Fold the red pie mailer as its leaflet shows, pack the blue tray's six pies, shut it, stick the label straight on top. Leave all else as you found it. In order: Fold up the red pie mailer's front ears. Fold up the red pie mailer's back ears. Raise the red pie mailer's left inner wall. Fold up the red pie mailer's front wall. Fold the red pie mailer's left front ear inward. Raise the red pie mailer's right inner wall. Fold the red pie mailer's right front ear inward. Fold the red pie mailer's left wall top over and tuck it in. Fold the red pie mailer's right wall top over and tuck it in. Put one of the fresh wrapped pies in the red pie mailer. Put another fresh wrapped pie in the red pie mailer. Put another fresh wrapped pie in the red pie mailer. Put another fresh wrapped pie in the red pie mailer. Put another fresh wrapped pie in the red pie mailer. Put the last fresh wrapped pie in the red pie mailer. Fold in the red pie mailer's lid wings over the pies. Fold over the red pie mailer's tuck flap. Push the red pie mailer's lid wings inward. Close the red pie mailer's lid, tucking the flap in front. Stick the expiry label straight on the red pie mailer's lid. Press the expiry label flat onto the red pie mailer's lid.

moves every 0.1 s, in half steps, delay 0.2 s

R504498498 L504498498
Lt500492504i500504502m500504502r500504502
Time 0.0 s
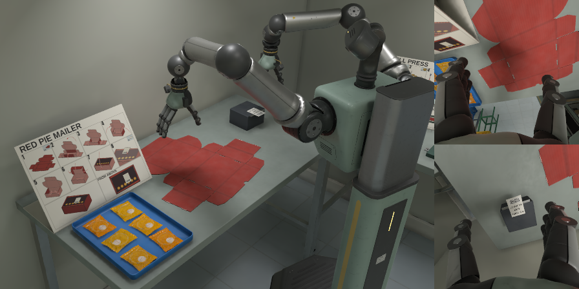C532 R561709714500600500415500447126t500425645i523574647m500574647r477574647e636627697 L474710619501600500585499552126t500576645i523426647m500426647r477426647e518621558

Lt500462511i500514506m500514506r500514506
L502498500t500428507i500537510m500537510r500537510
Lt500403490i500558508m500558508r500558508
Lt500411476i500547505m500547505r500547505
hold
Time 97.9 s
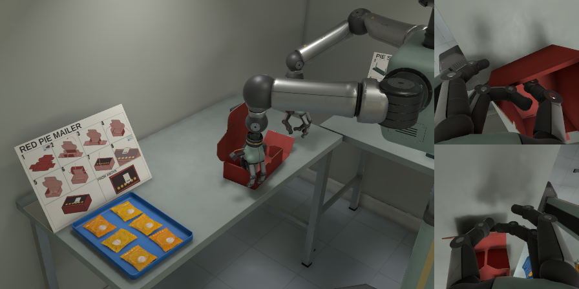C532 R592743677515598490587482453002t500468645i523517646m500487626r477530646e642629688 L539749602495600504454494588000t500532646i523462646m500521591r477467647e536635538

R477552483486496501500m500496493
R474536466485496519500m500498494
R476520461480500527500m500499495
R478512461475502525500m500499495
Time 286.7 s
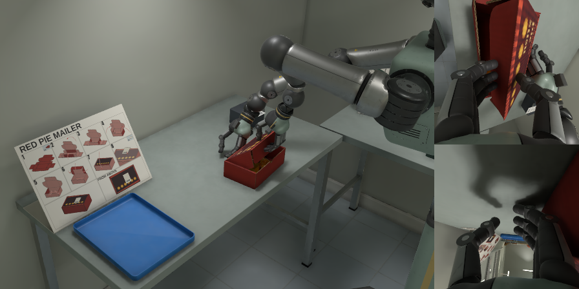C532 R516751646449576460574515434023t500479645i523520647m500520647r477520647e620657657 L554726626467591523425460553031t500525645i523476646m500476647r477476647e549614557

hold
hold
Lt500497499i500501500
hold
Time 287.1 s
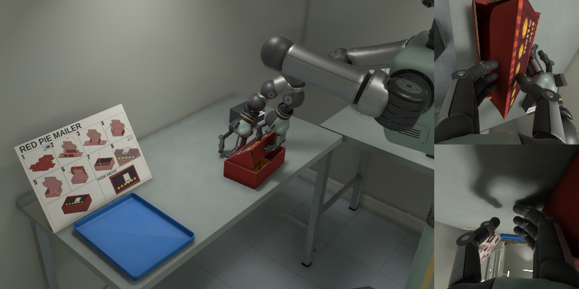C532 R516751646449576460574515434023t500479645i523520647m500520647r477520647e620657657 L554726626467591523425460553031t500525645i523477647m500476647r477476647e549614557

hold
Lm500502499
Lt500498499
Lr500503499
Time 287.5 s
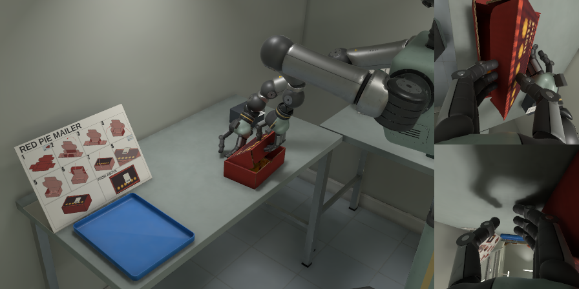C532 R516751646449576460574515434023t500479645i523520647m500520647r477520647e620657657 L554726626467591523425460553031t500525645i523477647m500476647r477476647e549614557

hold
hold
hold
Lr500502500
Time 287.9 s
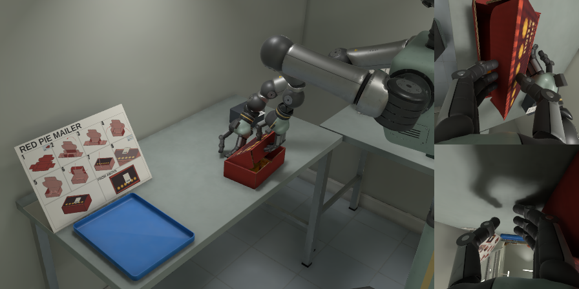C532 R516751646449576460574515434023t500479645i523520647m500520647r477520647e620657657 L554726626467591523425460553031t500525645i523477647m500477646r477477647e549614557

hold
hold
hold
Lt500497500m500501500
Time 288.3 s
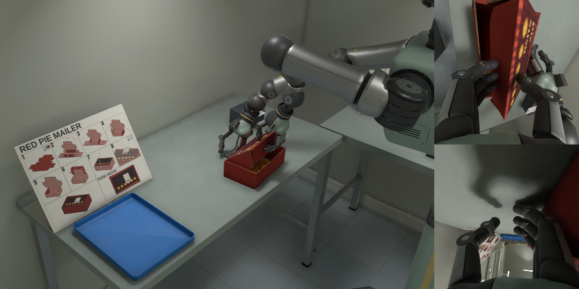C532 R516751646449576460574515434023t500479645i523520647m500520647r477520647e621657657 L554726626467591523425460553031t500525645i523477647m500477646r477477647e549614557

hold
hold
Lr500502499
hold
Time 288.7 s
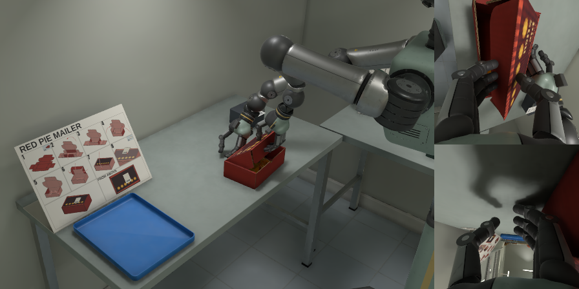C532 R516751646449576460574515434023t500479645i523520647m500520647r477520647e621657657 L554726626467591523425460553031t500525645i523477647m500477646r477477647e549614557

hold
hold
L506514492509500513500e507510514
L513530489517500525500
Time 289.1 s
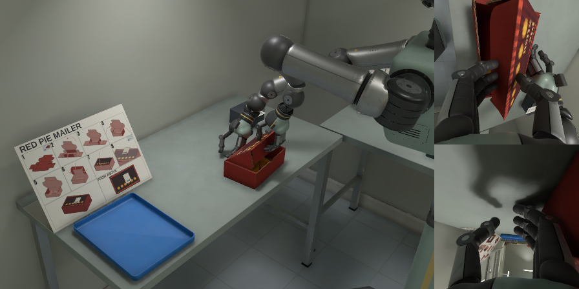C532 R516751646449576460574515434023t500479645i523520647m500520647r477520647e621657657 L554726626467591523425460553031t500525645i523477647m500477647r477477646e549614557

L515536487520500529500r500501500
L515534489519500525500i500500499e512552527
L511524491506500508500m500501500e494548498
L506514492491500487500
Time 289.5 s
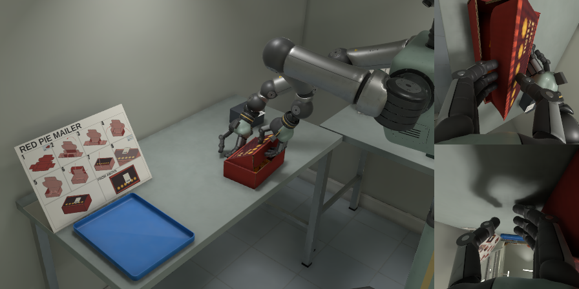C532 R516751646449576460574515434023t500479645i523520647m500520647r477520647e620657657 L556731624455583532432444548031t500525645i523477647m500477647r477477646e551618562

L504506494483500475500
L504504496480500471500i500501500
L504506496480500469500t500497499
L506508496480500469500i500501501m500502500
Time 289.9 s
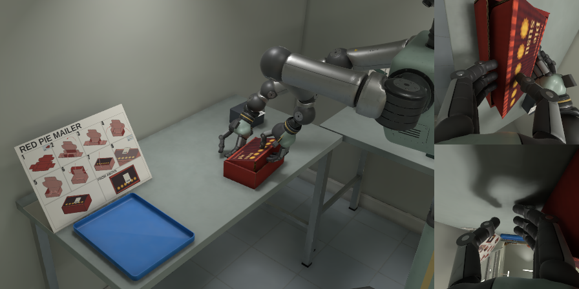C532 R516751646449576460574515434023t500479645i523520647m500520647r477520647e620657657 L558735623458586530430449550032t500525645i523476646m500476647r477476647e549623560

L506512494480500471500i500500501m500501500
L506514496482500473500r500501500
L504516496484500473500m500499500r500499500
L502518498485500477500r500499500
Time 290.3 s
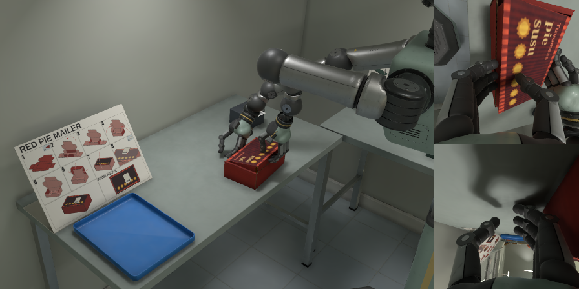C532 R516751646449576460574515434023t500479645i523520647m500520647r477520647e620657657 L559737622479597515421474556030t500525645i523477647m500477647r477477646e547623557

L502518498491500487500
L502518498496500496500t500499500
L504516496
Lt500501501
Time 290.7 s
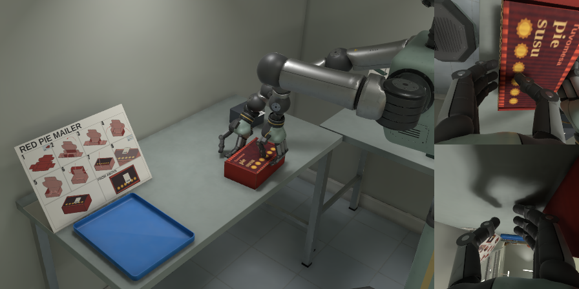C532 R516751646449576460574515434023t500479645i523520647m500520647r477520647e621657657 L559740622493600505419492557029t500523644i523477647m500477647r477477646e547627558

L504502496t500502501
L504486496t500502502
L502462498
L502442498t500501501
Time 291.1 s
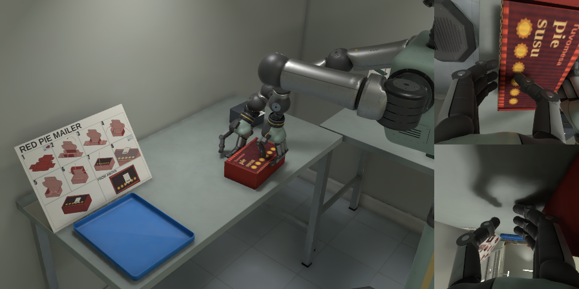C532 R516751646449576460574515434023t500479645i523520647m500520647r477520647e620657657 L559740622493600505419492558030t500524644i523476647m500476647r477476646e548627558

L504456498
hold
hold
R502498498
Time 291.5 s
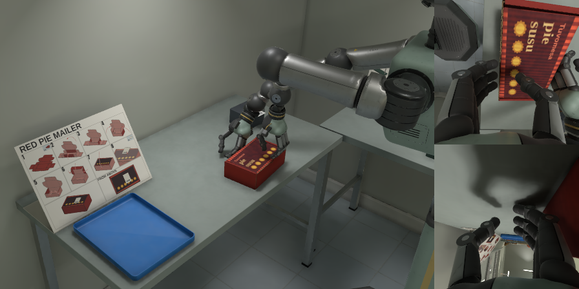C532 R516751646449576460574515434023t500479645i523520647m500520647r477520647e621657657 L560732622494600504419493558031t500525645i523477647m500476647r477476646e547622556

L500498498
hold
R504486504496506498500t500497500i500503500m500503500r500503500 L494494498500508498500t500503500i500497500m500497500r500497500e502494502
R503466516488514495500 L484486497500522496500t500506500i500494500m500494500r500494500e498484494
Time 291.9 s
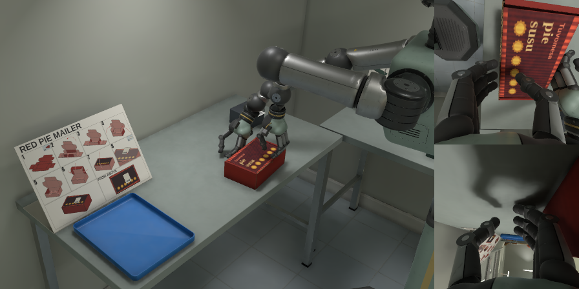C532 R516751646449576460574515434023t500479645i523520647m500520647r477520647e621657657 L560732622494600504419493558031t500525645i523477647m500476647r477476646e547622556

R506450532476526491500 L470486494500538494500t500510500i500490500m500491500r500491500
R513446551465538486500 L458498492500550492500t500512500i500489500m500489500r500489500
R526444564461548482500 L450504491503558490500t500513500i500488500m500488500r500488500
R544448571463552476500e547476557 L449504489506560492500t500513500i500488500m500488500r500488500
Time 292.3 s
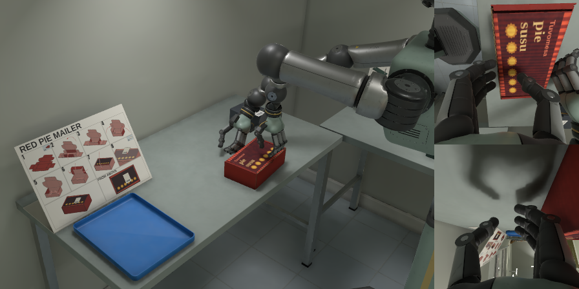C532 R516745650448575459567506426028t500476645i523522647m500522647r477522647e623655661 L556730621498600505429495570040t500529645i523472647m500472647r477472647e546619554

R560458564465552474500 L451500487508560492500t500513500i500488500m500488500r500488500
R573470550467554476500 L449498483508560492500t500513500i500488500m500488500r500488500e485510475
R576484536467556478500 L451498481512560495500t500513500i500488500m500488500r500488500e484520471
R568488534469556484500 L453500479514558495500t500513500i500488500m500488500r500488500e486518473
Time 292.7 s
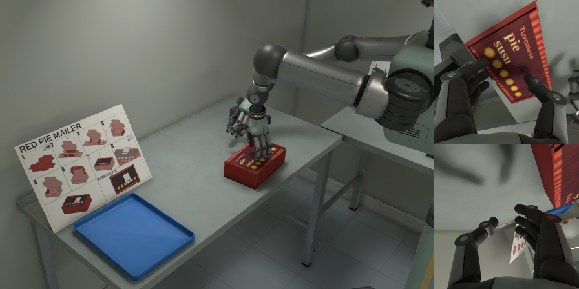C532 R522736663444572459538478410029t500476645i523523647m500523647r477523647e634650675 L546731620506600507460496591064t500541646i523460647m500460647r477460647e544617550

R564488538471558490500 L453502477516556497500t500513499i500488499m500488499r500488499e486520471
R563486546472560494500 L453504475520558499500t500513499i500488499m500488499r500488499e484520465
R563492552474560499500 L459504474524556499500t500512500i500488500m500488500r500488500e484522459
R563500558476564503500 L460502472526556497500t500511500i500488500r500492501e484522459
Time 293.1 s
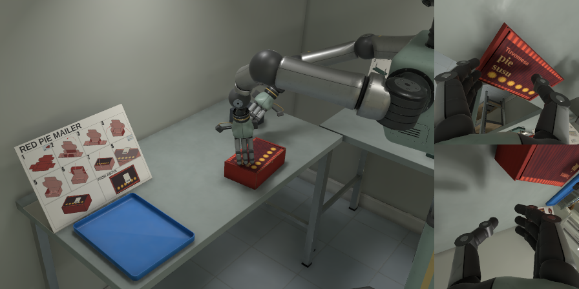C532 R539732674437571468489451413029t500476645i523523647m500523647r477523647e656653686 L534731616515598512507487599096t500557646i523444647m500444647r477444647e540620543

R563512556476564507500 L469508476524548499500t500511500i500490500m500493501r500494501e490522469
R561520554473562510500 L481522485520536501500i500494500m500493500r500494500e495528484
R559524549471558516500 L494526494512522501500i500497500r500494500e498530498
R557518547469556520500 L498514498
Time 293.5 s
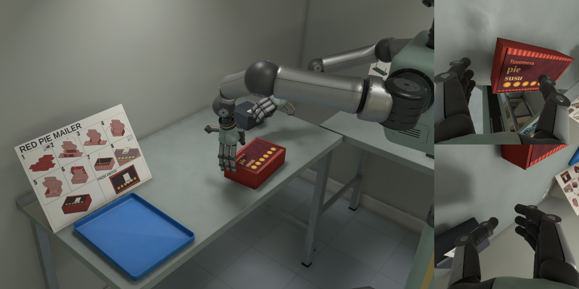C532 R552732687426566487454436438029t500476645i523523647m500523647r477523647e678658690 L526733611523595521544470585121t500570645i523429647m500431647r477432647e537624534

R558514545467554522500 Lt500501500
R556504545466552526500 L502498498
R546504541470544526500
R526510540475538525500e515524487
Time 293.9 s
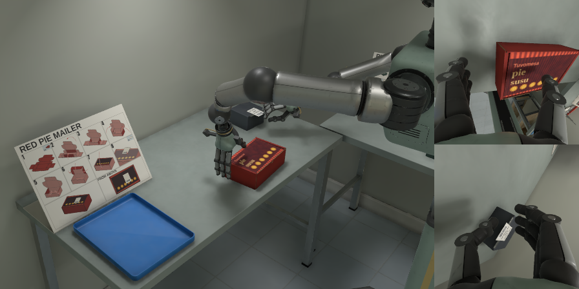C532 R564736699416554507445419479029t500476645i523523647m500523647r477523647e695663688 L525736611525594524552466578126t500575645i523426647m500426647r477426647e536627532

R506508528483524517500
R501506512
R500500502500502502500
hold
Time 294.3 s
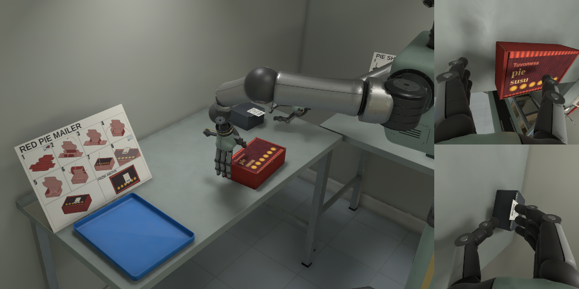C532 R571738707412543521458410509029t500476645i523523647m500523647r477523647e700667685 L525736611525594524552466578126t500576645i523426647m500426647r477426647e537627533

R502496496
R488500499
R459506508
R445506511
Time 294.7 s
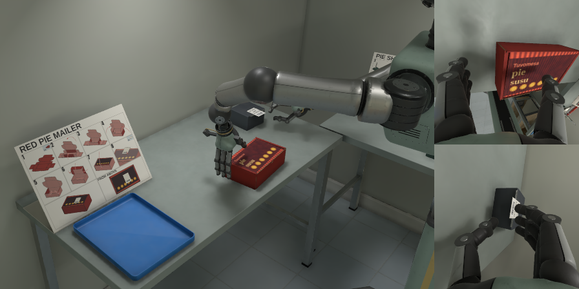C532 R571738708412542522459409510029t500476645i523523647m500523647r477523647e700668685 L525736611525594524552466578126t500576645i523426647m500426647r477426647e536627533

R455504509
R470500506500502500500
R482498503
R490498501
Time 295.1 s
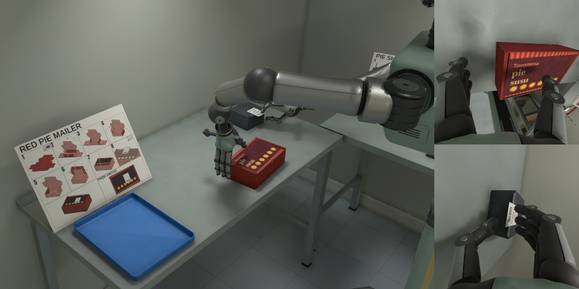C532 R561740710412542521459409510029t500476645i523523647m500523647r477523647e692672684 L525736611525594524552466578126t500576645i523426647m500426647r477426647e537627533

R496498500
hold
hold
hold
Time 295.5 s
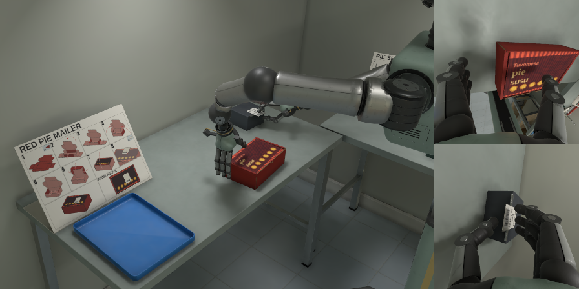C532 R559740711412542522459409510029t500476645i523523647m500523647r477523647e689673684 L525736611525594524552466578126t500576645i523426647m500426647r477426647e536627532

hold
hold
R500498496
hold
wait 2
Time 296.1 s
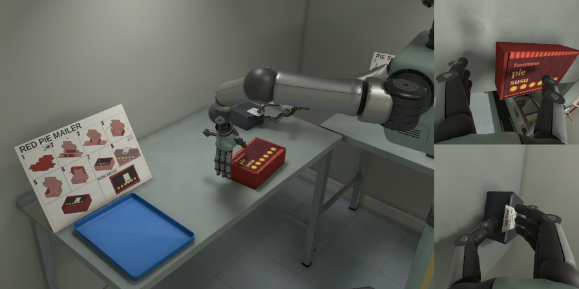C532 R558740711412542522459409510029t500476645i523523647m500523647r477523647e689673684 L525736611525594524552466578126t500576645i523426647m500426647r477426647e536627533

Rt500504500i500496500m500496500r500496500
Rt500505500i500495500m500495500r500495500
Rt500505500i500495500m500495500r500495500
Rt500505500i500495500m500495500r500495500
Rt500505500i500495500m500495500r500495500
Rt500505500i500495500m500495500r500495500
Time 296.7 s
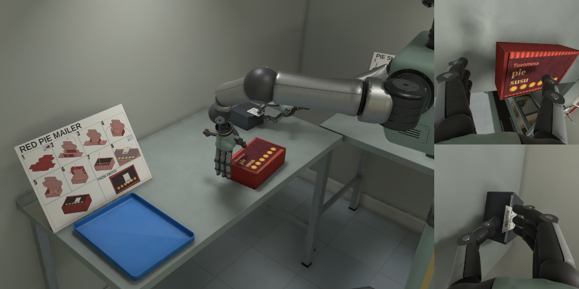C532 R558740711412542522459409510020t500480645i523518647m500518647r477518647e689673684 L525736611525594524552466578126t500576645i523426647m500426647r477426647e536627533

Rt500505500i500495500m500495500r500495500
Rt500505500i500495500m500495500r500494500
Rt500505500i500495500m500495500r500494500
Rt500505500i500494500m500494500r500494500
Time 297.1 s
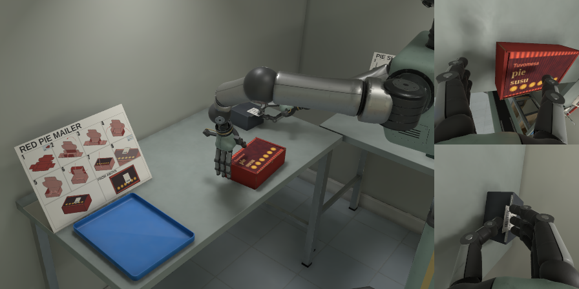C532 R558740711412542522459409510010t500485645i523513647m500513647r477513647e689673684 L525736611525594524552466578126t500576645i523426647m500426647r477426647e536627533

Rt500505500i500494500m500494500r500494500
Rt500505500i500495500m500495500
Rt500502499i500499499m500499499r500499499
Rt500505498i500498499m500497498r500498499
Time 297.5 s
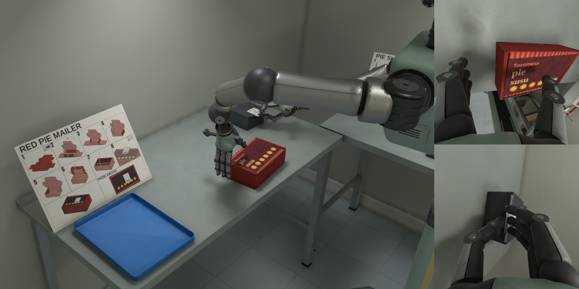C532 R558740711412542522459409510001t500489645i523508647m500508647r477507647e689673684 L525736611525594524552466578126t500576645i523426647m500426647r477426647e536627533

Rt500509496i500497498m500494497r500497498
Rt500509495i500496498m500493497r500496498
Rt500509496i500496498m500492497r500495498
R502494498m500491497
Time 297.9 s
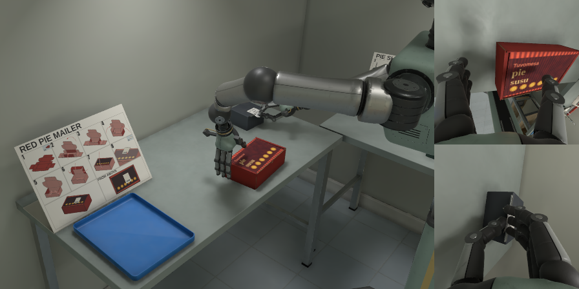C532 R558740711412542522459409510000t500492645i523505646m500508647r477504646e689673684 L525736611525594524552466578126t500576645i523426647m500426647r477426647e536627533

R504484496500500496500
R506470496498500492500
R508452496497500490500i500499500m500490496
R512430493495500486500
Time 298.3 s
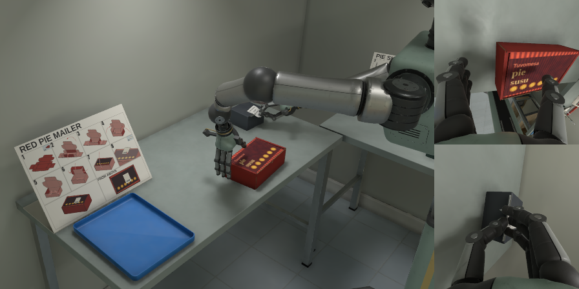C532 R559738711413544522457410510000t500494644i523501644m500508647r477500644e690672684 L525736611525594524552466578126t500576645i523426647m500426647r477426647e536627533

R517412485495500478500e514436527
R506428460497498480500e499452520
R478470425e474494505
R458510393500496496500e456526491
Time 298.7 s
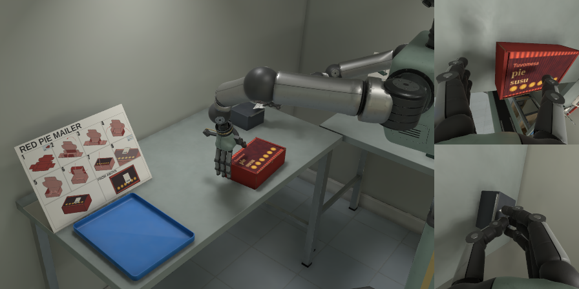C532 R561722709419555521447416513000t500494644i523501644m500508647r477500644e694662689 L525736611525594524552466578126t500576645i523426647m500426647r477426647e536627533

R453514383500494498500e451534487
R460508386498492500500e455532485
R467506382498492500500e457530486
R473502382500492502500
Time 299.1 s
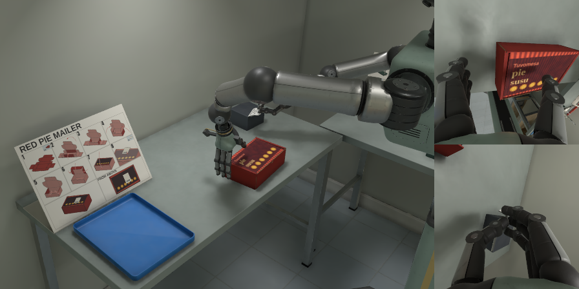C532 R553724686420558518443418511000t500494644i523501644m500508647r477500644e687664688 L525736611525594524552466578126t500576645i523426647m500426647r477426647e537627533

R477500380500492502500
R481498377498490502500
R483498381498490502500e457528478
R489500385500492500500e455526477
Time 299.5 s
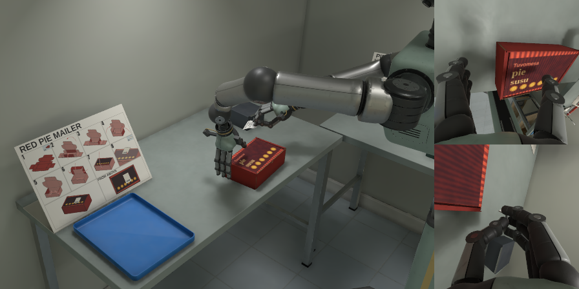C532 R547724661419557512444418509000t500494644i523501644m500508647r477500644e679671684 L525736611525594524552466578126t500576645i523426647m500426647r477426647e536627533

R492494387500494500500e453526473
R495498412500496500500
R499508440502498500500
R502510466
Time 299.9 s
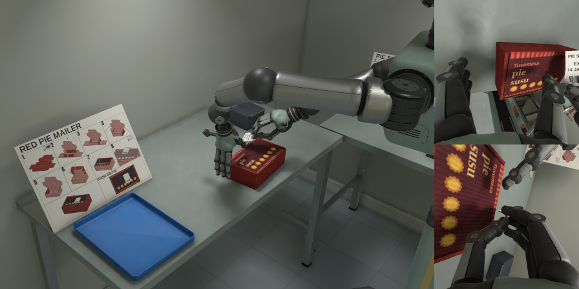C532 R545724639418557508443418506000t500494644i523501644m500508647r477500644e670677679 L525736610525594524552466578126t500576645i523426647m500426647r477426647e536627533

hold
R502500500500500500500
hold
Rt500506498m500489495
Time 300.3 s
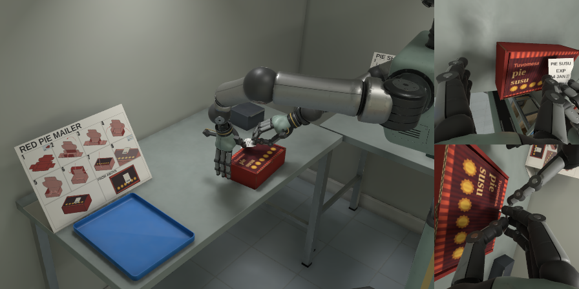C532 R545726630418557507443418505000t500494644i523501644m500508647r477500644e667680676 L525736610525594524552466578126t500576645i523426647m500426647r477426647e536627533

hold
hold
hold
hold
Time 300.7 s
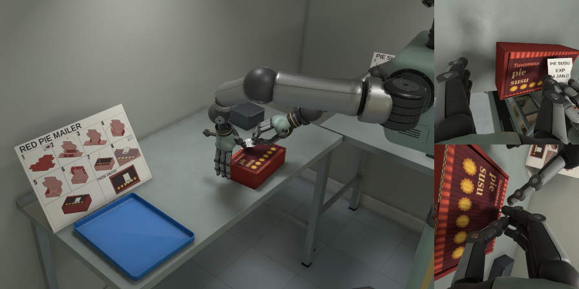C532 R545726630418557507443418505000t500494644i523501644m500508647r477500644e667680676 L525736610525594524552466578126t500576645i523426647m500426647r477426647e536627533

R502502498500508500500t500503499m500494498
R504506498500516500500t500500499m500499500
R508510494500512500500t500499500i500501500m500501500r500501500
R510512493t500499500
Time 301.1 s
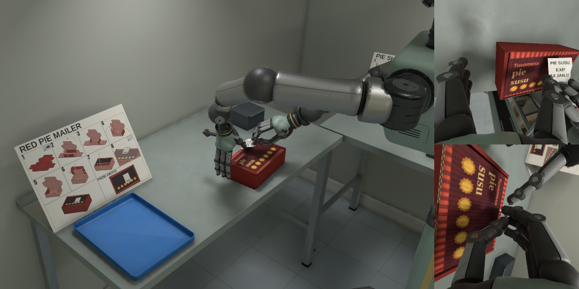C532 R545726630418557509443418507000t500494644i523501644m500508647r477500644e667680675 L525736610525594524552466578126t500576645i523426647m500426647r477426647e536627533

R515518489t500499500i500502500m500501499r500502500
R517520487t500498500i500502500m500502500r500502500
R517520487t500494500i500506501m500505500r500506501
R515518489t500490500i500510501m500506499r500510501e496500498 L502498498
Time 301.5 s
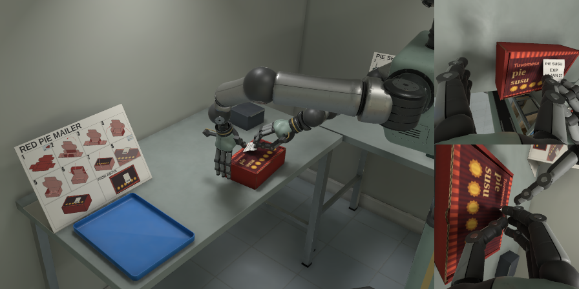C532 R547730629419557513443418510000t500493644i523502644m500509647r477501644e666682674 L525736610525594524552466578126t500576645i523426647m500426647r477426647e536627533

R515518489t500489501i500510502m500504500r500511502
R513516491t500490501m500502500
Ri500504501r500505501
R504502496
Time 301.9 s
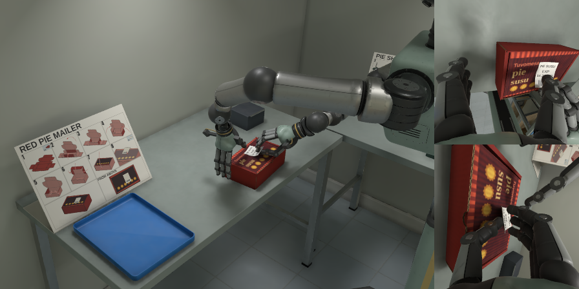C532 R550734626419557513444418510012t500484645i523511646m500514647r477510645e667683673 L525736610525594524552466578126t500576645i523426647m500426647r477426647e536627533

hold
hold
Rt500501499i500501500
Rt500502499
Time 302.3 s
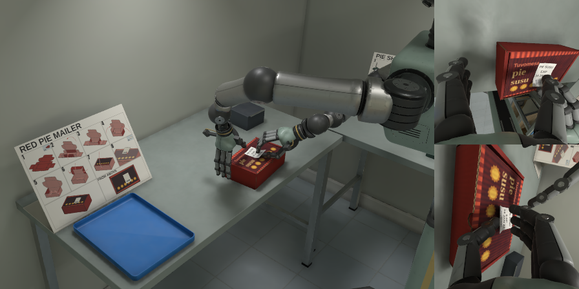C532 R550735626419557513444418510017t500480645i523513646m500515647r477513646e667683673 L525736610525594524552466578126t500576645i523426647m500426647r477426647e536627533

hold
Rt500503500 L504498500
hold
Rt500503500
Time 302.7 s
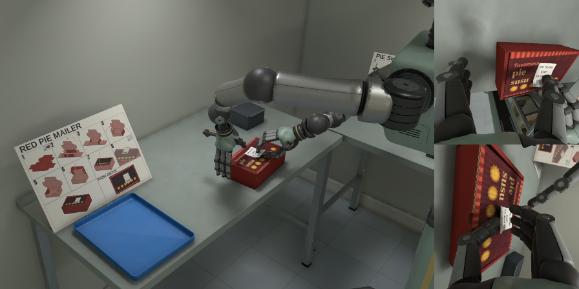C532 R550735626419557513444418510016t500481644i523514646m500515647r477513646e667683673 L525736610525594524552466578126t500576645i523426647m500426647r477426647e536627533

Rt500503500
hold
hold
hold
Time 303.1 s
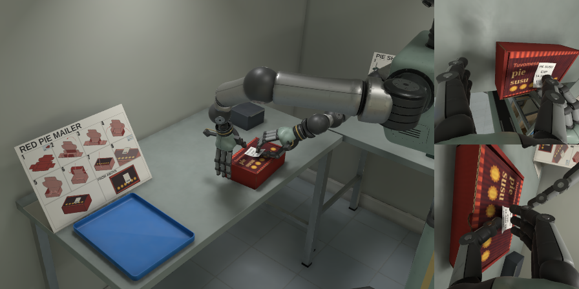C532 R550735626419557513444418510013t500484644i523514646m500515647r477513646e667683673 L525736611525594524552466578126t500576645i523426647m500426647r477426647e537627533

Rt500500501
L504500502502500498500
L513512515504498496500
L522526527506498496500
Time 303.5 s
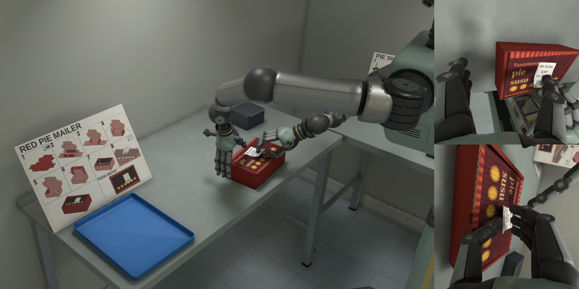C532 R550735626419557513444418510012t500485645i523514646m500515647r477513646e667683673 L525736611525594524552466578126t500576645i523426647m500426647r477426647e537627533

L526532534508500496500
L522534527506500496500
L515536517504500498500
L512536507
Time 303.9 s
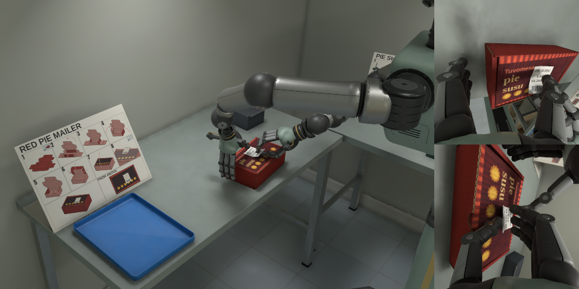C532 R550735626419557513443418510012t500485645i523514646m500515647r477513646e667683673 L529741616528592528550461577126t500576645i523426647m500426647r477426647e537632535

Rt500499499 L506530500
L504520498
hold
Lt500495502
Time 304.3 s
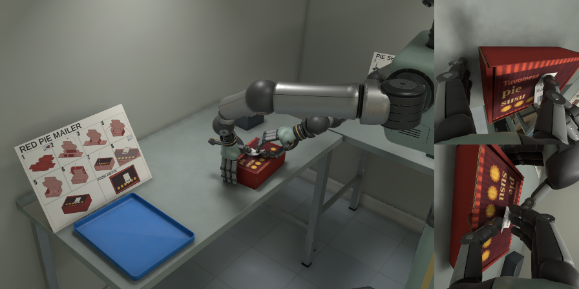C532 R550735626419557513444418510012t500484645i523514646m500515647r477513646e667683673 L531748619529591530550459576126t500578644i523426647m500426647r477426647e539638538

Lt500493503
Lt500492503
R508498498t500501500
R514498499 Lt500491504
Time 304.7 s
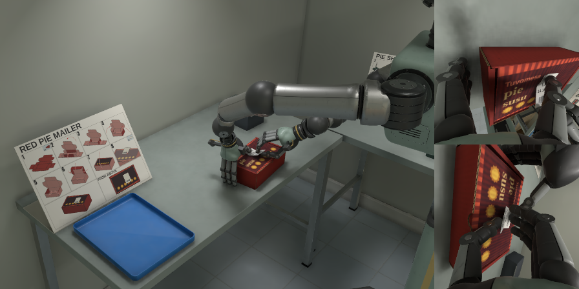C532 R550735626419557513444418510013t500483645i523514646m500515647r477513646e667683673 L531749618529590531550458576126t500580643i523426647m500426647r477426647e539639537

R520498497 Lt500490504
R526496495 Lt500489505
R528494498 Lt500489505
R528490498 Lt500488505
